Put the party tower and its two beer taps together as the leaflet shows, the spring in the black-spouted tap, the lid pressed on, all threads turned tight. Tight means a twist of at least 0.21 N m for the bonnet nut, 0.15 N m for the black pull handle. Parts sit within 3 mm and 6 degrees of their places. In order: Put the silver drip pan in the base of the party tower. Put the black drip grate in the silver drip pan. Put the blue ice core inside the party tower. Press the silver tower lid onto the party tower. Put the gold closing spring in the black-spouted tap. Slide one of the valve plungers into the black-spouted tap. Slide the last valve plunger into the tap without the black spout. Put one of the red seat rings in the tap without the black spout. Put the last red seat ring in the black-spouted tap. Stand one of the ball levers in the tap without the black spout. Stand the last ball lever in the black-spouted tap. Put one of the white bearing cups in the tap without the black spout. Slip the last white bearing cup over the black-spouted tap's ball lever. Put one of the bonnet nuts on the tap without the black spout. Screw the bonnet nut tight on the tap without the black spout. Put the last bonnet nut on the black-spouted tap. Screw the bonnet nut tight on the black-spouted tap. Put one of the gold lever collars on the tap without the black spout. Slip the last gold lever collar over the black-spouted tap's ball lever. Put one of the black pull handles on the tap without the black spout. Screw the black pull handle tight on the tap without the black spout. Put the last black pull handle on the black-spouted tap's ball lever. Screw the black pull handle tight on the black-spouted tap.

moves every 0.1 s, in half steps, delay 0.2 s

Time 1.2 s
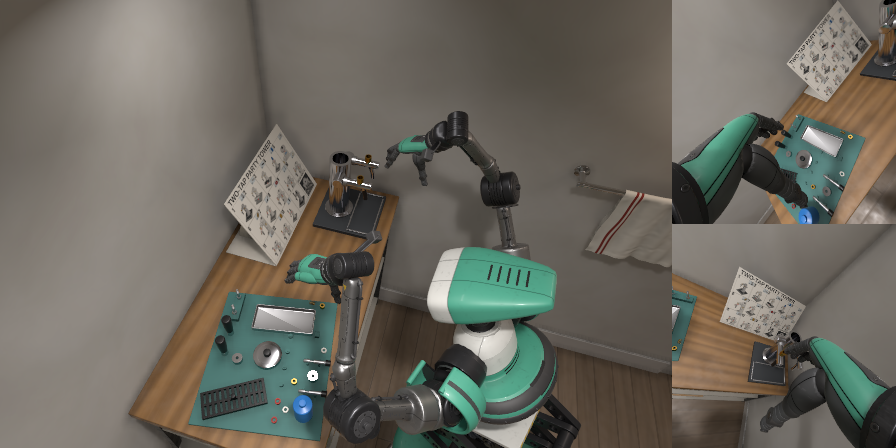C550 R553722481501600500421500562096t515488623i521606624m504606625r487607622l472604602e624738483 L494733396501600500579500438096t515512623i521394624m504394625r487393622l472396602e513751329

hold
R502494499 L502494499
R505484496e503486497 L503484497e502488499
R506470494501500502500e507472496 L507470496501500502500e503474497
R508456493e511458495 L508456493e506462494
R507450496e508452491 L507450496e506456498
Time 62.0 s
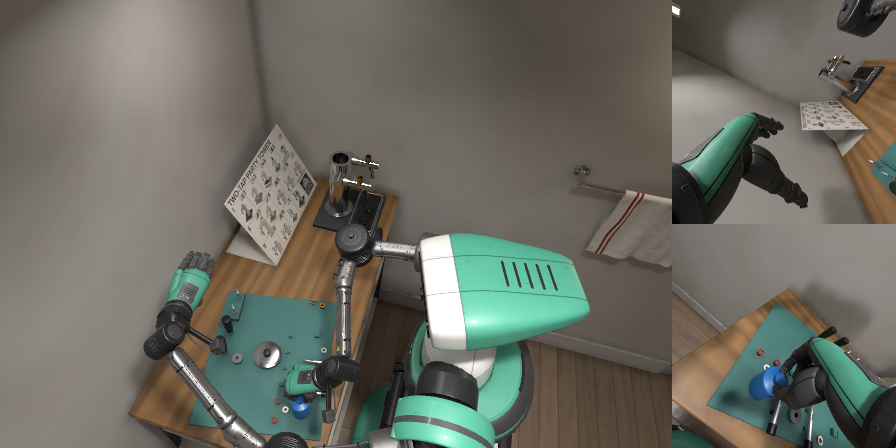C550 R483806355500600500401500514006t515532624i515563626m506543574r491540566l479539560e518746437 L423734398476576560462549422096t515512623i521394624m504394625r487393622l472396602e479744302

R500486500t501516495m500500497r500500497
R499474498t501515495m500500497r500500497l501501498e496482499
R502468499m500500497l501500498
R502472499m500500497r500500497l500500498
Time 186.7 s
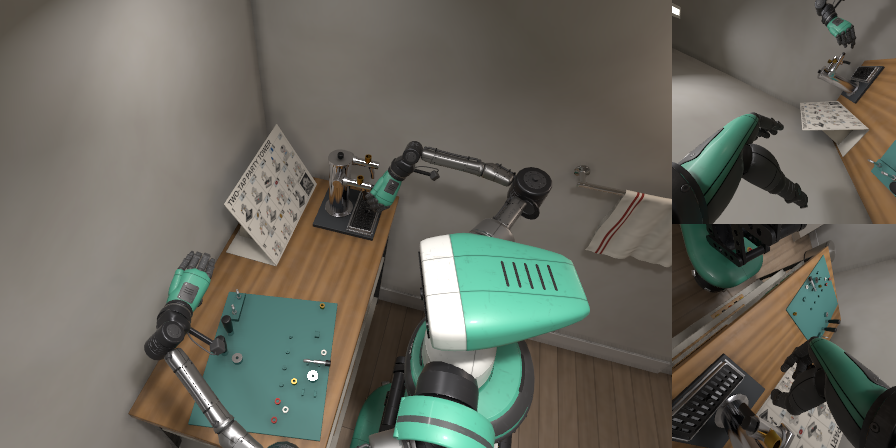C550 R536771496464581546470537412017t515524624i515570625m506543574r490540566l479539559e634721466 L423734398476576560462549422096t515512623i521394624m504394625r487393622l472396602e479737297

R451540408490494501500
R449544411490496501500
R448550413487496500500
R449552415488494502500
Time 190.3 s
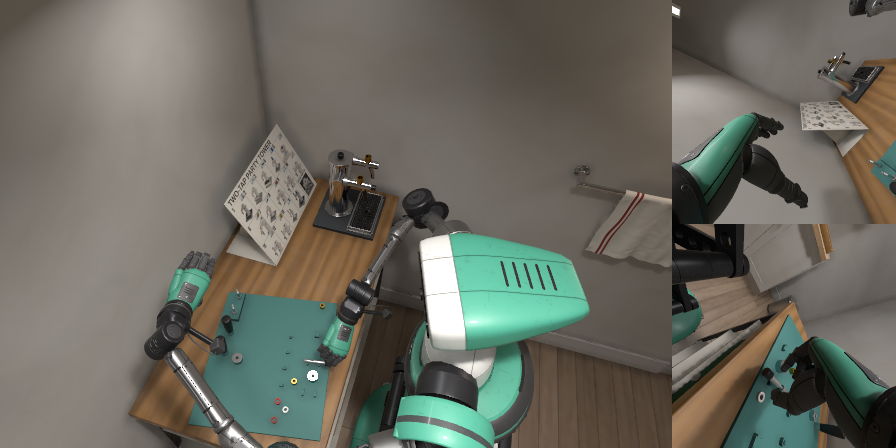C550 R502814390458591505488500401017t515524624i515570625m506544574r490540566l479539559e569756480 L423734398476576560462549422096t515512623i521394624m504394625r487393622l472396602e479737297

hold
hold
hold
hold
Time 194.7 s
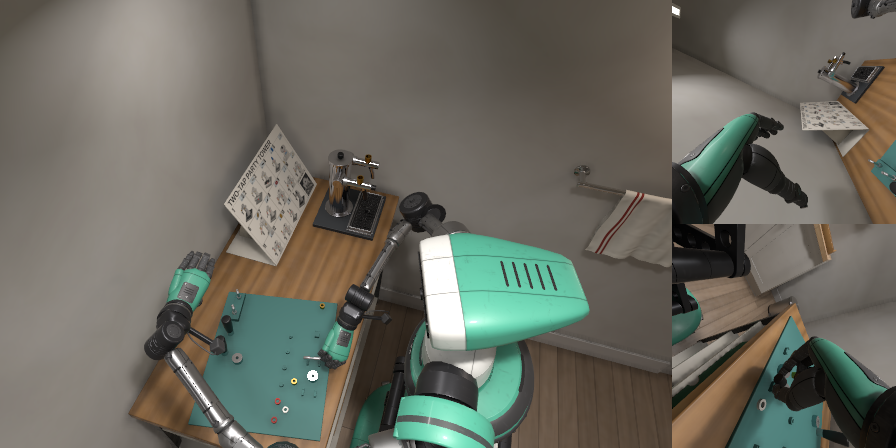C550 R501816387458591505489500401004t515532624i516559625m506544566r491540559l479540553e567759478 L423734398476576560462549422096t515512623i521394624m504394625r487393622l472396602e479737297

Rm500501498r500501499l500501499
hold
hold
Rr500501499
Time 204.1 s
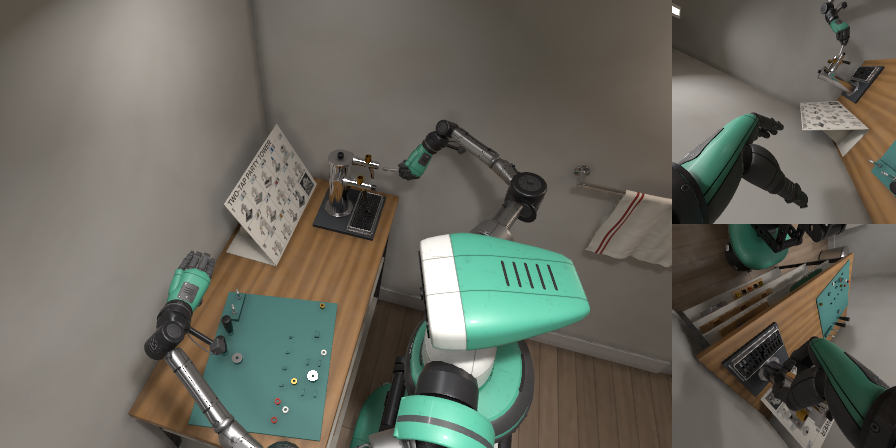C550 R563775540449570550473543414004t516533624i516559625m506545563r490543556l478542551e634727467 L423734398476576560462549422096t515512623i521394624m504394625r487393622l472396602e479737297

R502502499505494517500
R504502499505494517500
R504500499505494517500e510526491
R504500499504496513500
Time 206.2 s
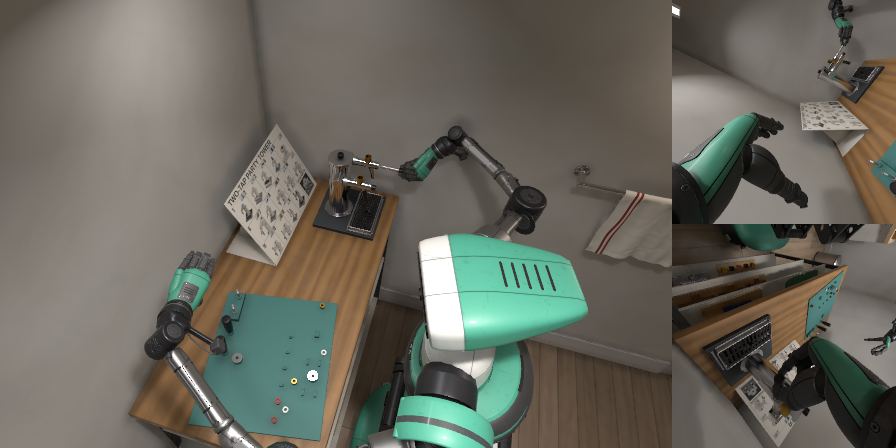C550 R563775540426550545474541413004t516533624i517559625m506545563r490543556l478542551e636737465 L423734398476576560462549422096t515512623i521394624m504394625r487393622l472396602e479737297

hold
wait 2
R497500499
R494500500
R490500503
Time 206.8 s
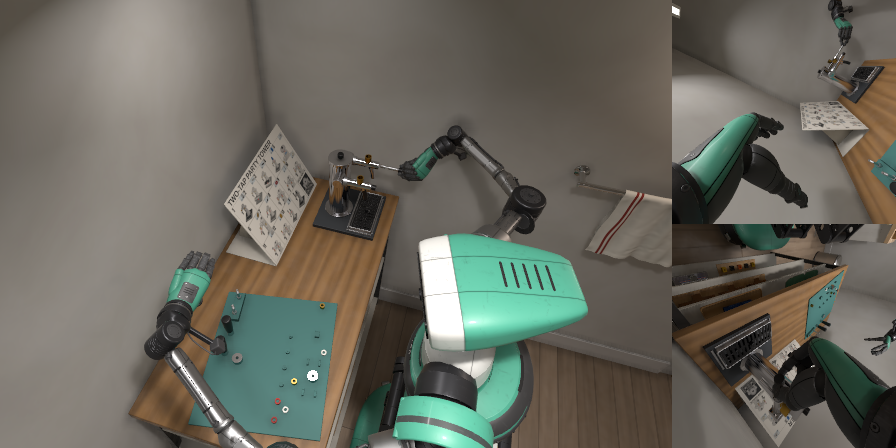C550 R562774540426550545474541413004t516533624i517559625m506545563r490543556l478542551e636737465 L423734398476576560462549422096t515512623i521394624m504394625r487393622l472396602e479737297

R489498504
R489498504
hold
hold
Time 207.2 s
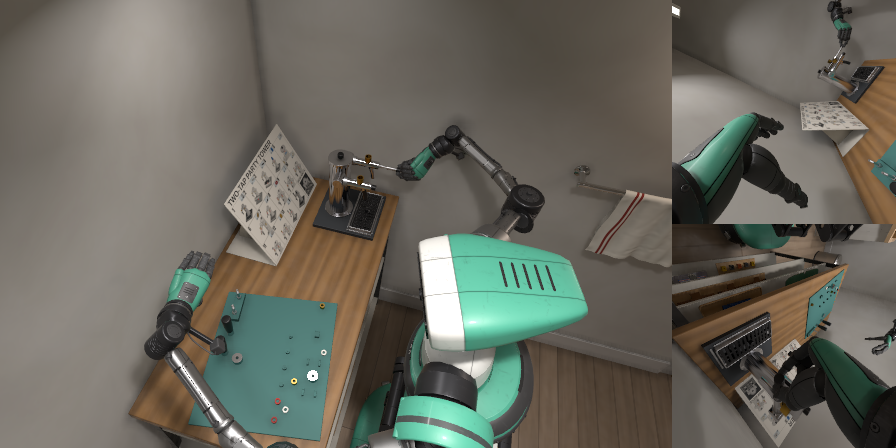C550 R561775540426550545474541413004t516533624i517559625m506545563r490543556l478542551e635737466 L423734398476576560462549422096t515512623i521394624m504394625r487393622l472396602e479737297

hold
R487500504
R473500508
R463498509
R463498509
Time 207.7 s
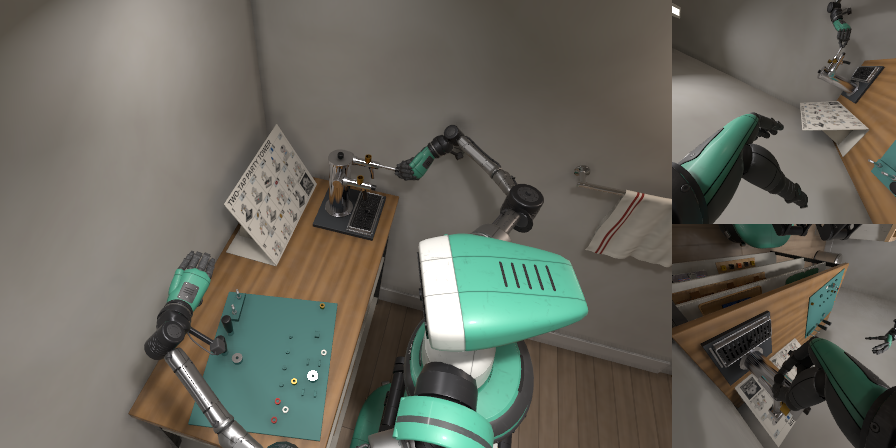C550 R560774541426550545474541413004t516533624i517559625m506545563r490543556l478542551e634737466 L423734398476576560462549422096t515512623i521394624m504394625r487393622l472396602e479737297

R463498509
R466500511
R469500509
R477498507
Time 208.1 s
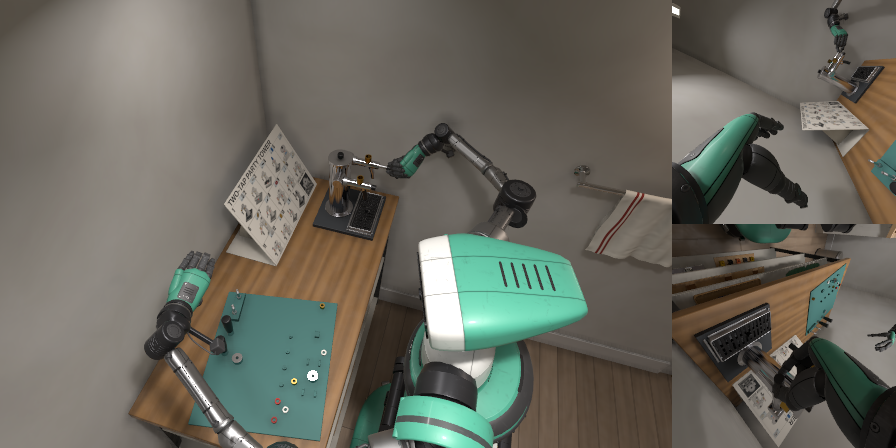C550 R552774543426550545474541413004t516533624i517559625m506545563r490543556l478542551e630737470 L423734398476576560462549422096t515512623i521394624m504394625r487393622l472396602e479737297

R485498505
R488498502
hold
hold
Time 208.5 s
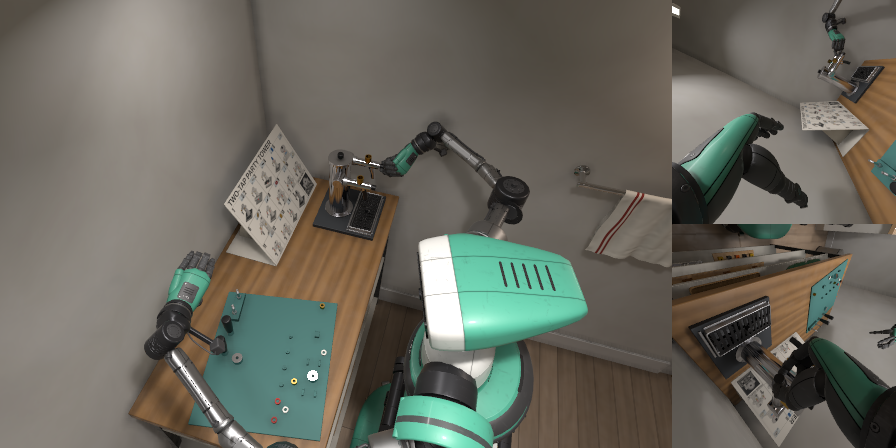C550 R546775545426550545474541413004t516533624i517559625m506545563r490543556l478542551e626736473 L423734398476576560462549422096t515512623i521394624m504394625r487393622l472396602e479737297

hold
R498500501
hold
R496498501
hold
R496498501
hold
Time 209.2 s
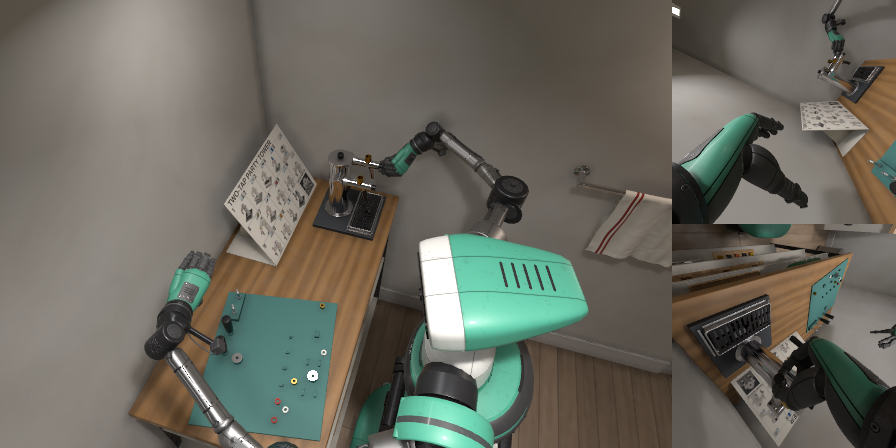C550 R546775545426550545474541413004t517533624i517559625m506545563r490543556l478542551e626736473 L423734398476576560462549422096t515512623i521394624m504394625r487393622l472396602e479737297

hold
R500500500
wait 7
Rt502512496i501488496
Rt500504499i500497499
Rt500499500i500501500
Rt500499500i500501500
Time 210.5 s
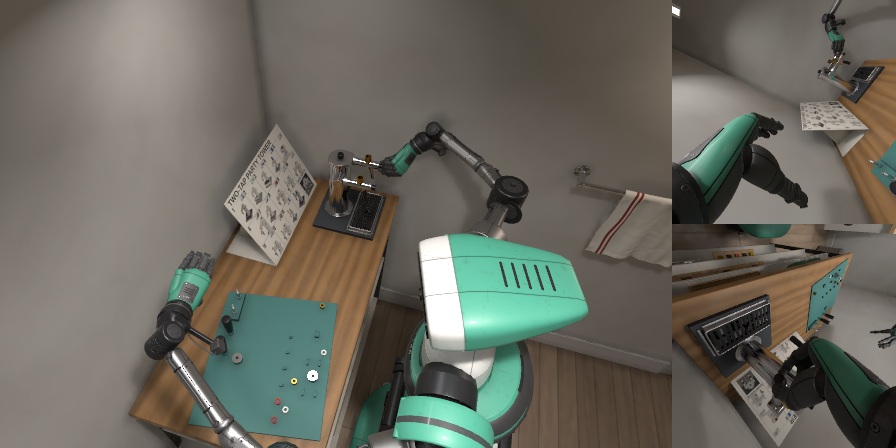C550 R546775545426550545474541413005t517532624i517560625m506545563r490543556l478542551e626736473 L423734398476576560462549422096t515512623i521394624m504394625r487393622l472396602e479737297

Rt500498500i500502500
Rt500498500i500502500
Rt500495500i500506500m500500502r500499502l500499501
R502500499t499495500i499505500m500499506r500498504
Rt499497500l500498505
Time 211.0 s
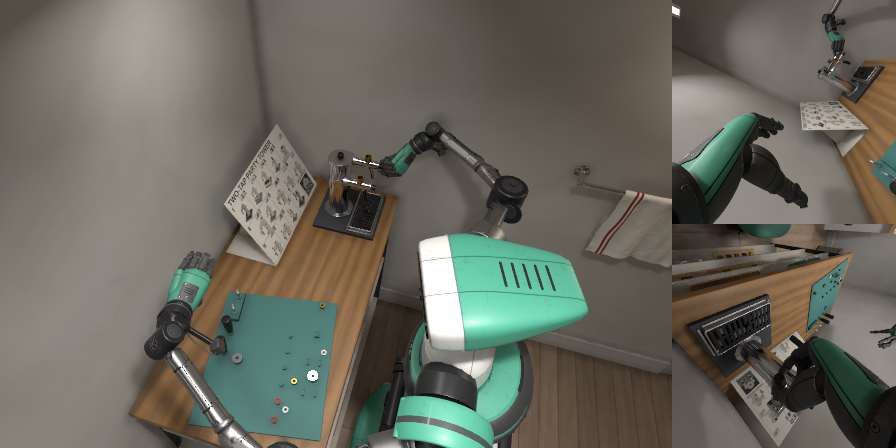C550 R545775545426550545474541413009t517530624i517562625m506545563r490543556l478542551e626736473 L423734398476576560462549422096t515512623i521394624m504394625r487393622l472396602e479737297

Rm500500506r500499506
R504496499
R519490494i499500500m500500502r500499504
R532480490m500500502r500500502l501500502
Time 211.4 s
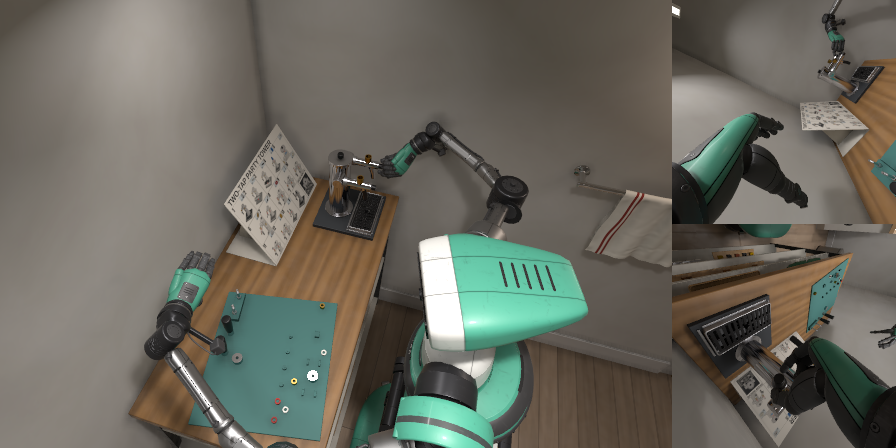C550 R546775545426550545474541413015t516526624i516567625m506544570r490541561l478539556e626736473 L423734398476576560462549422096t515512623i521394624m504394625r487393622l472396602e479737297

R532470490m500500502r500500502
R525466492r500500502
R511478496m500500502l500500502
R504492499
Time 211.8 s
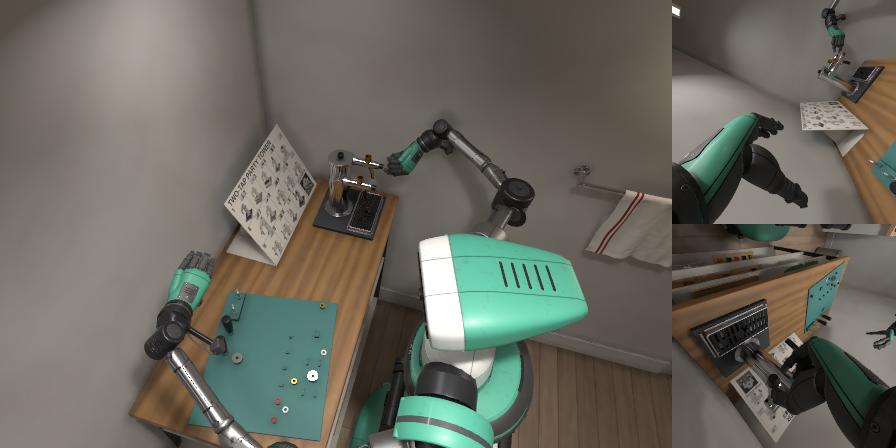C550 R551771544426550546474542413015t516526624i515568625m507544572r490540564l479539557e629736471 L423734398476576560462549422096t515512623i521394624m504394625r487393622l472396602e479737297

hold
Rm500499501
Ri500501500
Rt499495501i499507501
Rt499483502i499519502
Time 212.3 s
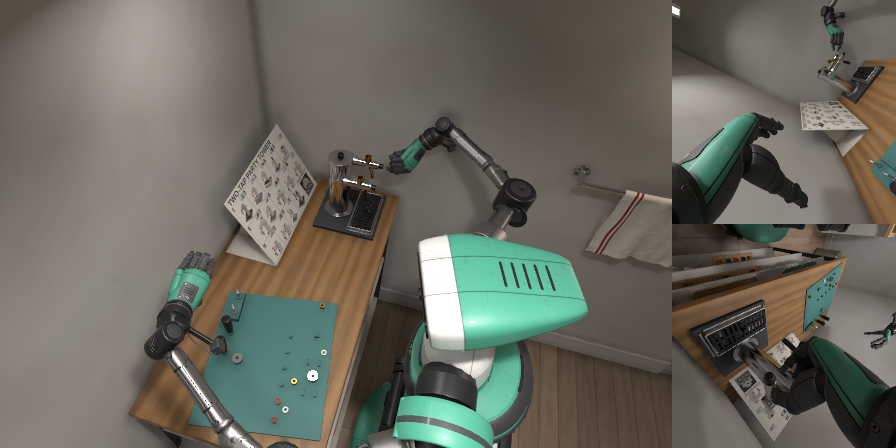C550 R552768543426550545474541413015t516526624i515568625m507544574r490540566l479539559e630736470 L423734398476576560462549422096t515512623i521394624m504394625r487393622l472396602e479737297

Rt499471501i500529500
Rt500468498i501529497
Ri501520496
hold
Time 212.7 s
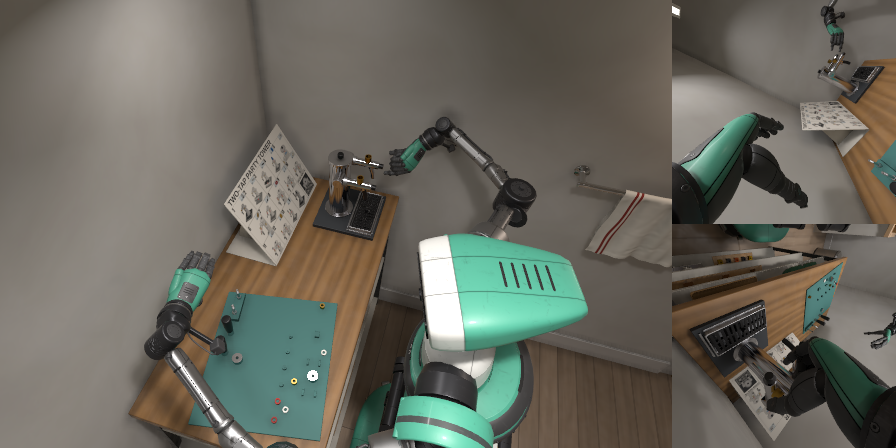C550 R552768543426550545474541413047t515505626i514591627m507543574r490540566l479539559e630736470 L423734398476576560462549422096t515512623i521394624m504394625r487393622l472396602e479737297

Rt500496499
hold
hold
R486496481497504499500t500502501i500492502
R467490462493508498500t500507501i500486502
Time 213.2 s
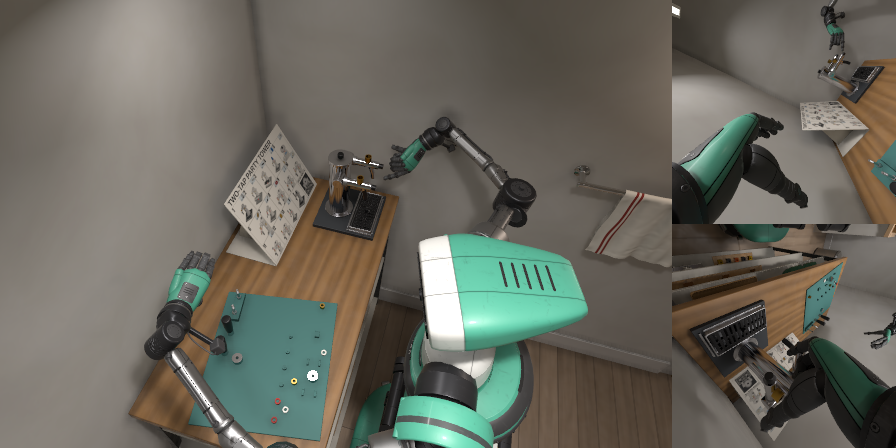C550 R552768543426550545474541413071t515488623i515606623m507543574r490540566l479539559e630736470 L423734398476576560462549422096t515512623i521394624m504394625r487393622l472396602e479737297

R448486439491512497500t500512501i500483497
R435484424486516496500t500513501i500487493
R427484414484518496500i500489486
R427484412484518496500t500505499i501489486
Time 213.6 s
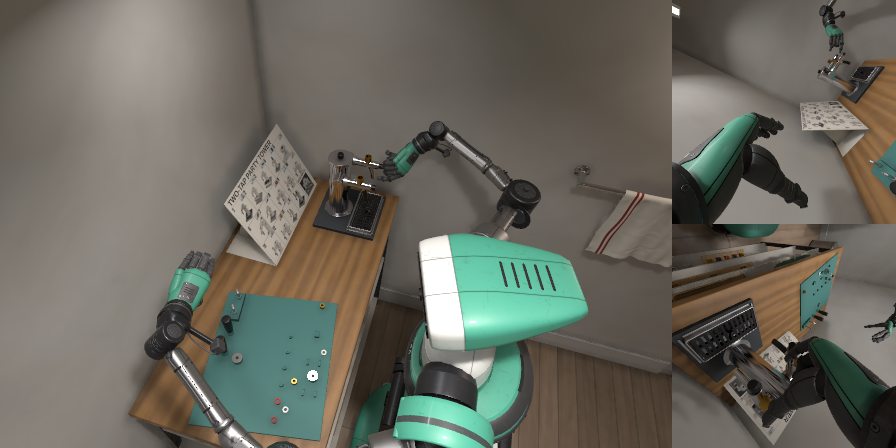C550 R544767534430554548469538413055t515496624i515589624m507543574r490540566l479539559e632735468 L423734398476576560462549422096t515512623i521394624m504394625r487393622l472396602e479737297

R429486411484518496500t500501497i501490490
R429488411484518496500t500505493i501490495
R428490409484518496500t501510486i501492499
R430492409484518496500t501511484
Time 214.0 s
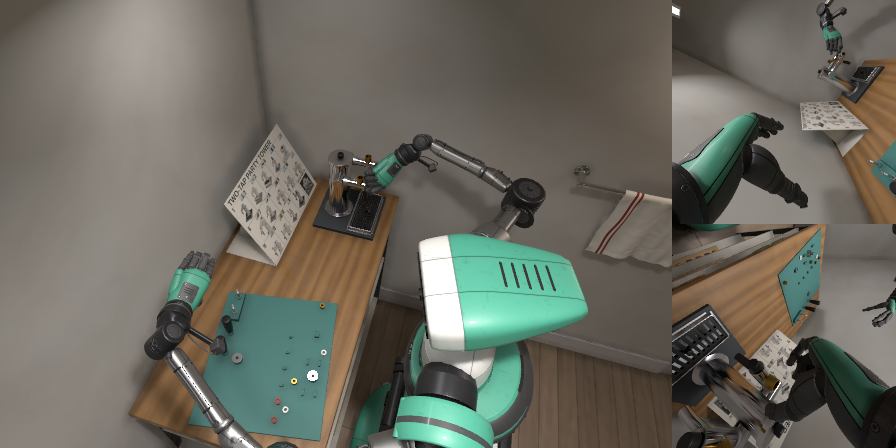C550 R531764519438561550460530414041t515504624i516576609m507543574r490540566l479539559e634732467 L423734398476576560462549422096t515512623i521394624m504394625r487393622l472396602e479737297

R432494408482518497500t501510487
R432498408482518497500t501509494
R433500406484520496500t501510498
R435504405484520496500t499500500i501497499e453498531
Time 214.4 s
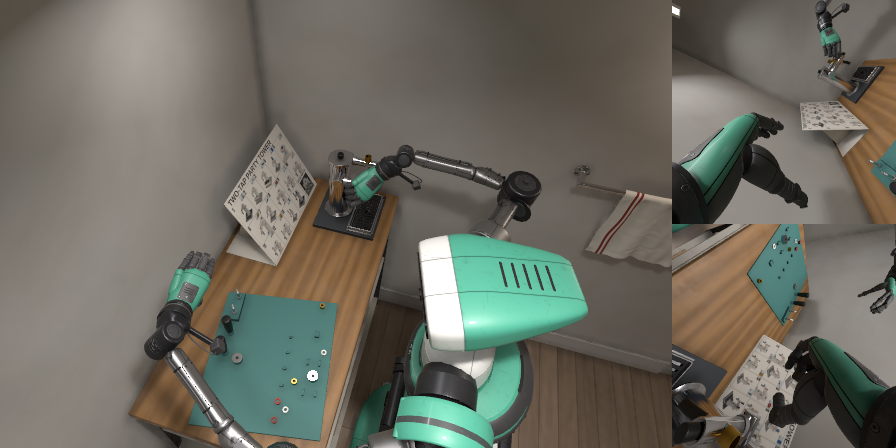C550 R516763498448569550448521417023t516518607i517568608m507543574r490540566l479539559e631728470 L423734398476576560462549422096t515512623i521394624m504394625r487393622l472396602e479737297

R437506404484518496500t500498500i500499500
R437508404482518497500t500502500
R439512404482520497500t500503499i500498499m500500499
R441516403482520497500t500501500i500501500m499500500
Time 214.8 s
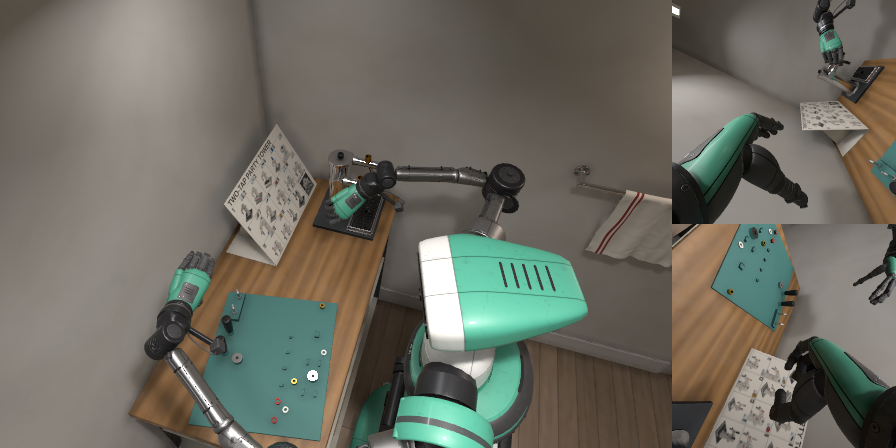C550 R502764479457575549438515423019t516521607i517567607m507543574r490540566l479539559e621727476 L423734398476576560462549422096t515512623i521394624m504394625r487393622l472396602e479737297

R445520402484520496500t500501500i500501500
R449524403484520496500t501502500
R451528402484520496500
R453532403484518496500
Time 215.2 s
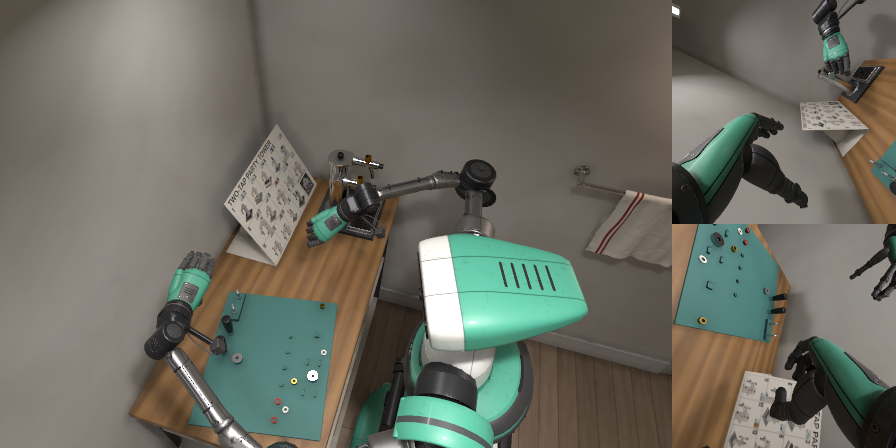C550 R492768461465581546429509430017t516523606i517567607m506543574r490540566l479539559e604730483 L423734398476576560462549422096t515512623i521394624m504394625r487393622l472396602e479737297

R457538402484518496500e396528501
R462542403482520497500e400524493
R466544404484520496500e399530483
R468548403484518496500
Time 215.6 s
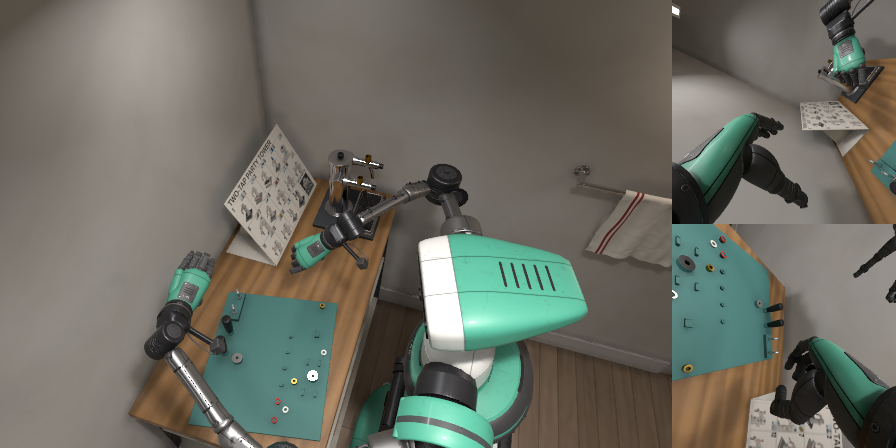C550 R483775441473587541421504439014t517526606i517568607m506543574r490540566l479539559e582737486 L423734398476576560462549422096t515512623i521394624m504394625r487393622l472396602e479737297

R470550403484518496500
R472550404484520496500
R474550403484520496500
R476548403484518496500
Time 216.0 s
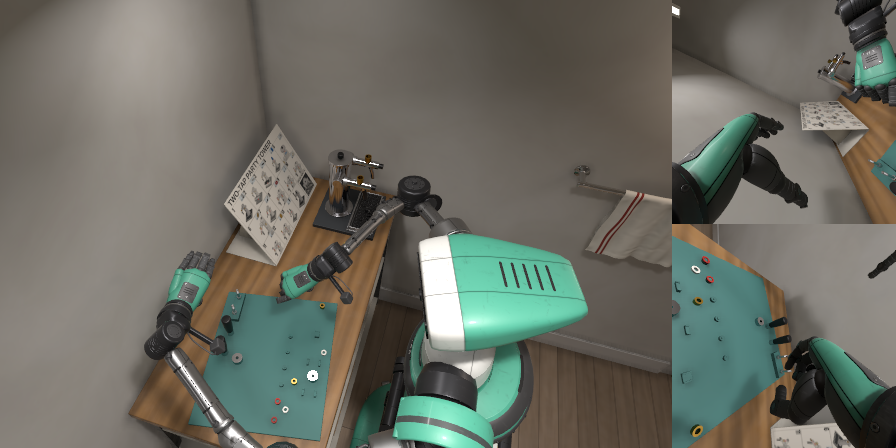C550 R476785421481592534413500450014t517526606i517568607m506543574r490540566l479539559e562744481 L423734398476576560462549422096t515512623i521394624m504394625r487393622l472396602e479737297

R479548400484518496500e427540441
R482548401484518496500e432538437
R482548401484518496500e439540431
R486550402484518496500e448544426
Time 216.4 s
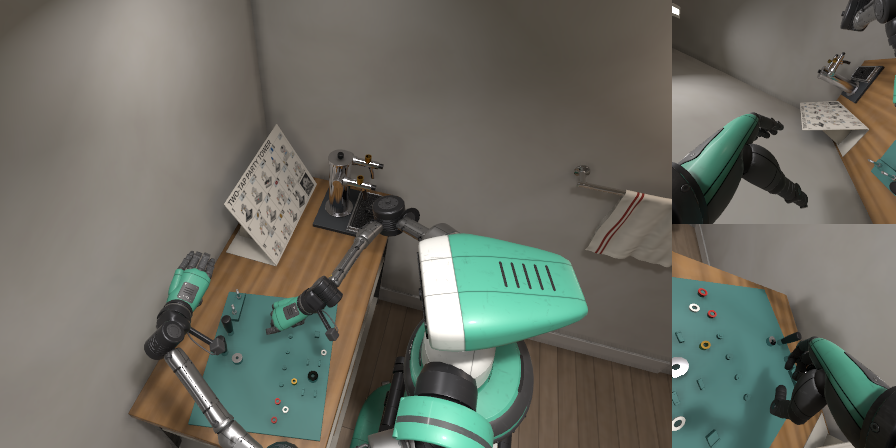C550 R470796398489596525407499465014t517526606i517568607m506543574r490540566l479539559e545753470 L423734398476576560462549422096t515512623i521394624m504394625r487393622l472396602e479737297

R488546399484518496500e456542424
R492548400484520496500e463542419
R494548399484520496500e468542418
R495546401484518496500e475538418
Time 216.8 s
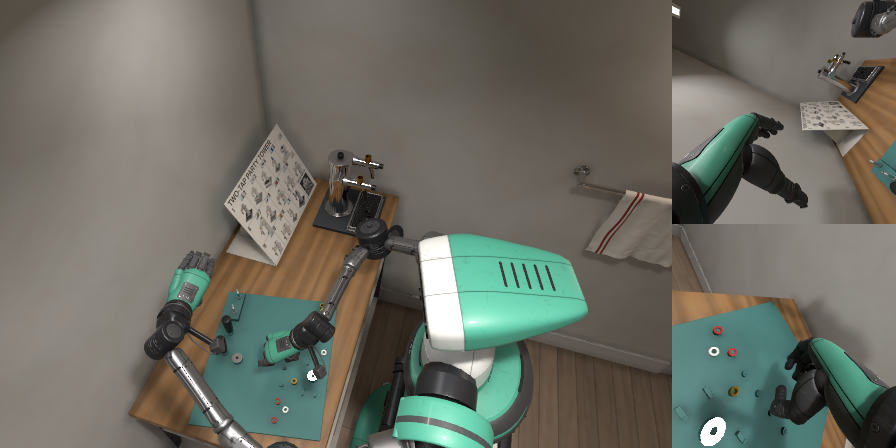C550 R468805380494598517403498476014t517526606i517568607m506543574r490540566l479539559e533762455 L423734398476576560462549422096t515512623i521394624m504394625r487393622l472396602e479737297

R498546404484516496500e482536420
R500540412485516498500e490530426
R503530434489512499500
R502518458494508500500
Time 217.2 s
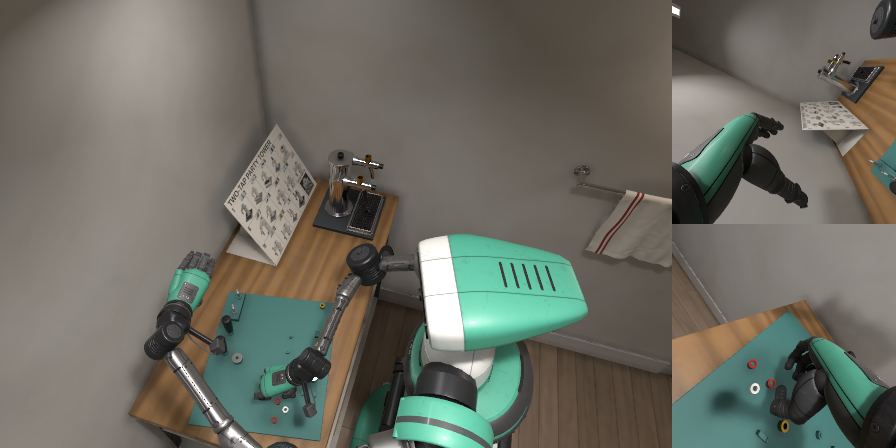C550 R467816357499600505400500490014t517526606i517568607m506543574r490540566l479539559e527770438 L423734398476576560462549422096t515512623i521394624m504394625r487393622l472396602e479737297

R502510479496504499500
R501504489
hold
hold
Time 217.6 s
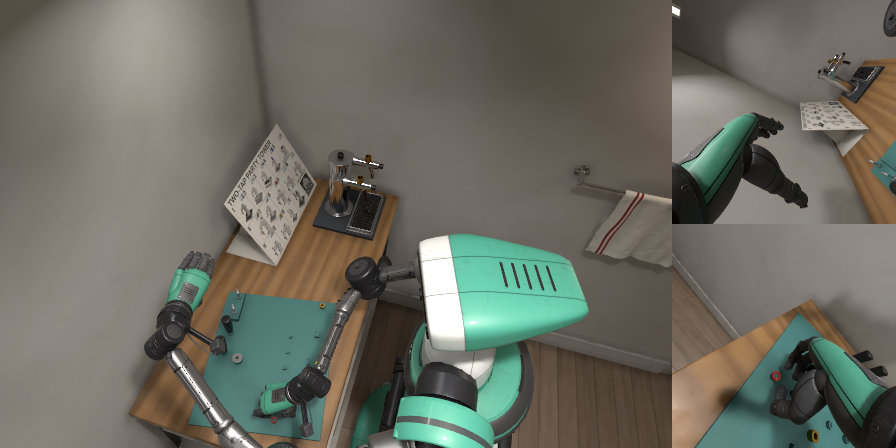C550 R467820348500600500400500496014t517526606i517568607m506543574r490540566l479539559e526773428 L423734398476576560462549422096t515512623i521394624m504394625r487393622l472396602e479737297

hold
R502500499500502500500
hold
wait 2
R492512500
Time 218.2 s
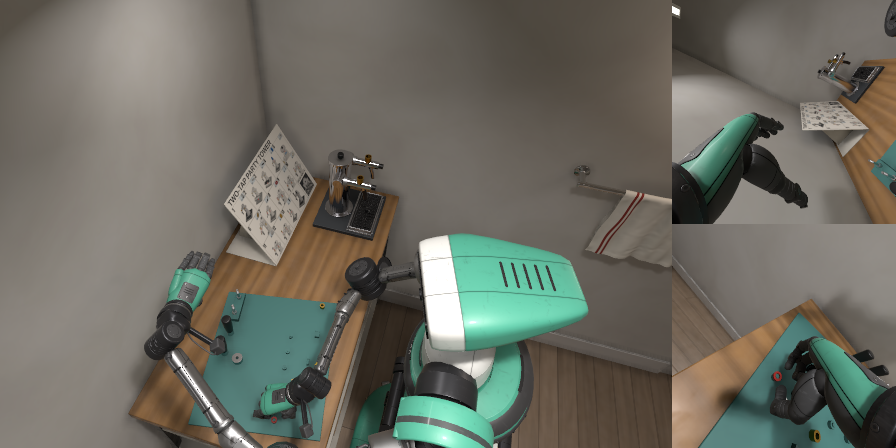C550 R467820348500600500400500497014t517526606i517568607m506543574r490540566l479539559e526773428 L423734398476576560462549422096t515512623i521394624m504394625r487393622l472396602e479737297

R485524500
R487528500
R494522500
R498514501
R498506501
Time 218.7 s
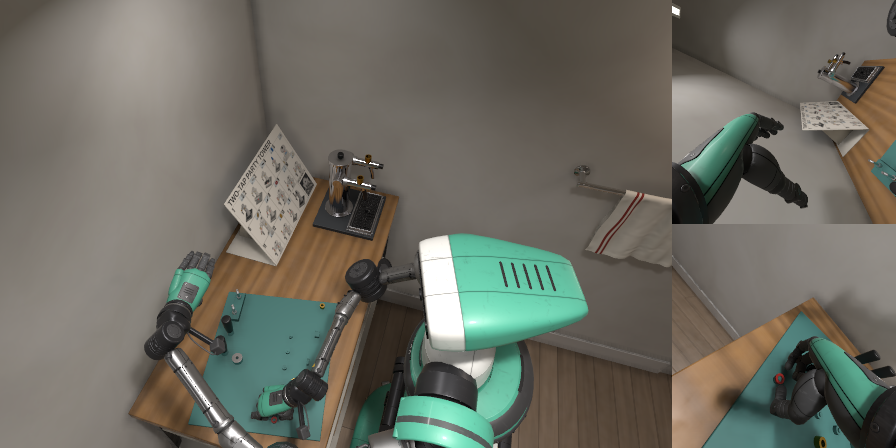C550 R465823348500600500400500497014t517526606i517568607m506543574r490540566l479539559e527774427 L423734398476576560462549422096t515512623i521394624m504394625r487393622l472396602e479737297

R500502500
R500500500
hold
hold
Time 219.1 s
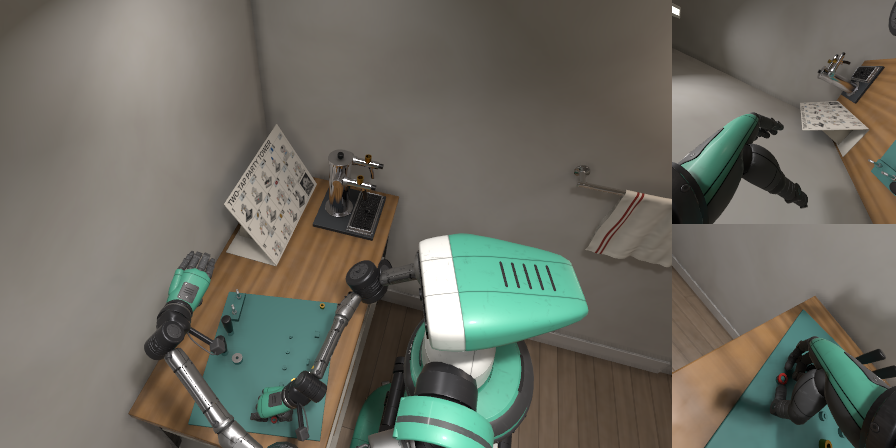C550 R464826348500600500400500497014t517526606i517568607m506543574r490540566l479539559e527775426 L423734398476576560462549422096t515512623i521394624m504394625r487393622l472396602e479737297

hold
Rt500505500i500495500
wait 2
Rt500502500i501495500
Ri501495500
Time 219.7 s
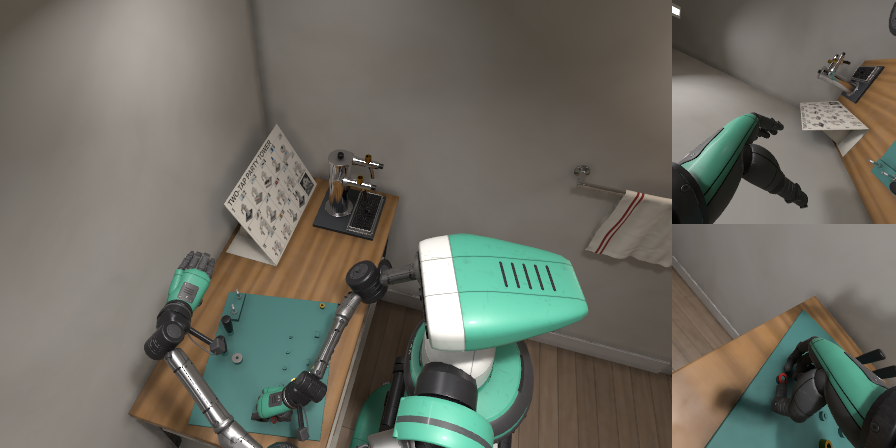C550 R464826348500600500400500497009t517530606i518564608m506543574r490540566l479539559e527775426 L423734398476576560462549422096t515512623i521394624m504394625r487393622l472396602e479737297

R500500500t500502500i501495500
Rt500503500i500495500
Rt500503500i500495500
Rt500500499i500498499
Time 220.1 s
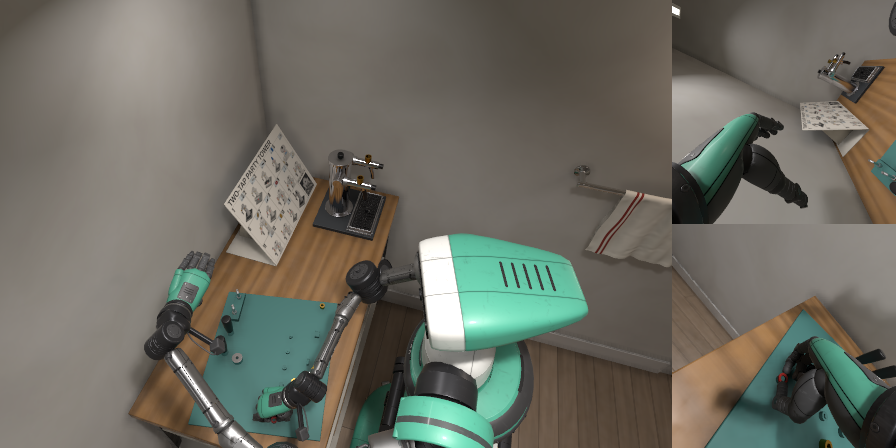C550 R464826348500600500400500497005t517532606i519560608m506543574r490540566l479539559e527775426 L423734398476576560462549422096t515512623i521394624m504394625r487393622l472396602e479737297

Rt501502498i501496497m501500498r500500498l500500498
R500494500m501500497r500500497
R500480500t501505499i501496498m500500497l501500497
R500470500i501495498m500500497r500500497
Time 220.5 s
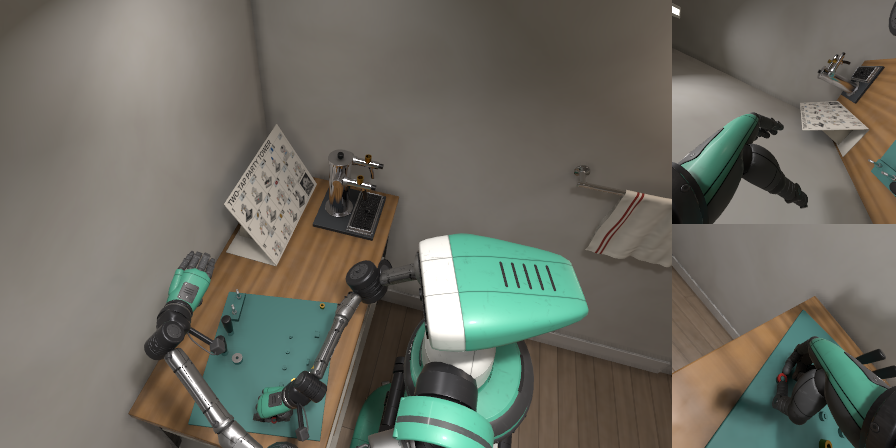C550 R464826348500600500400500497003t517532606i518558608m506543574r490540566l479539559e527775426 L423734398476576560462549422096t515512623i521394624m504394625r487393622l472396602e479737297

R500470500t500504498m500500497r500500497l501501498
R500480500m500500497l500500498
R500490500m500500497r500500497l500500498
hold
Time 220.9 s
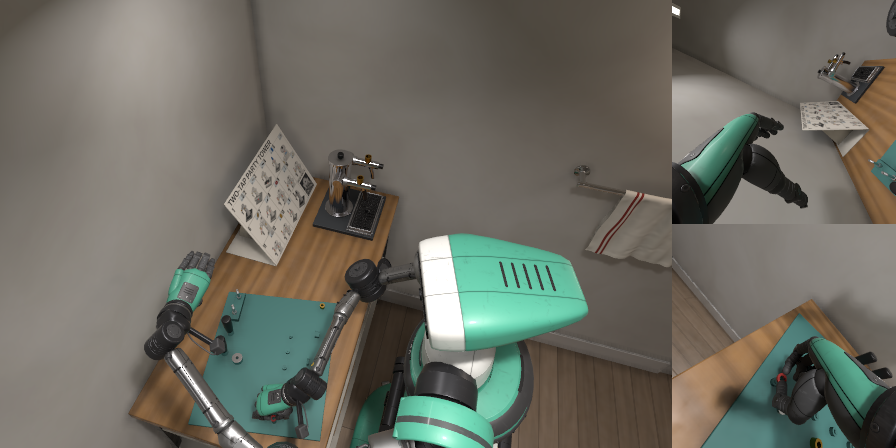C550 R464821348500600500400500497003t518532607i519558608m506543570r491540562l479540556e526774427 L423734398476576560462549422096t515512623i521394624m504394625r487393622l472396602e479737297

Rm500500497r500501497l500501498
hold
R502496512e498494515
R506490534t499504498m500501498r499501499l500501499
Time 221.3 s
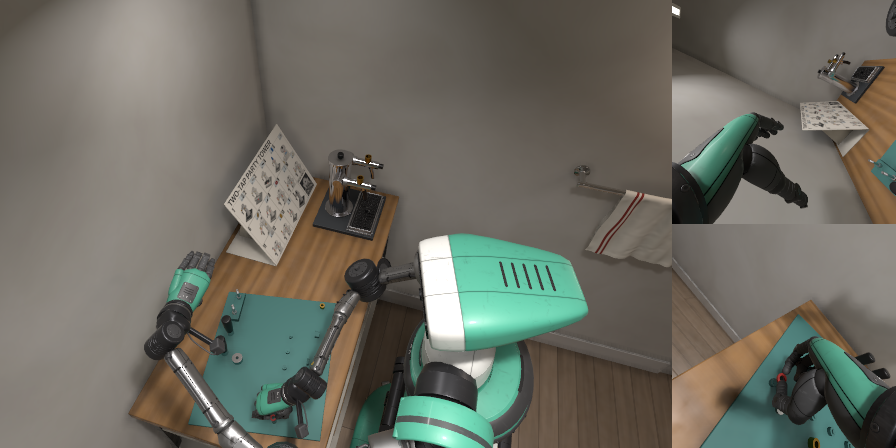C550 R464820348500600500400500497003t518533607i519558608m506543566r491540558l479540553e526773427 L423734398476576560462549422096t515512623i521394624m504394625r487393622l472396602e479737297

R511482562
R516476585500502500500
R521470600m500501500r500501499e532486591
R524468606499502498500e539480593
